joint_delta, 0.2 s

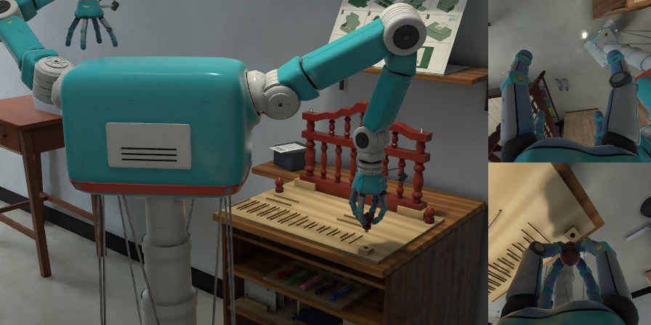R joints 17 126 -88 140 53 -22 -105, 90 -508 106, 0 0 -100, -87 50 0, 24, tips 0 -18 123, 19 0 123, 0 20 123, -19 0 122. L joints 104 70 -65 87 -67 114 -44, 439 312 505, 0 0 -100, 0 -100 0, 126, tips 0 73 123, 73 0 123, 0 -73 123, -73 0 123. Torso joints 500. Base. Camera -1501 -368 746, 95 11 -30, 11 -99 -1

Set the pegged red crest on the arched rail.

R495488591477650456422485t500511495i486500494m500486493r512500495 B500500500
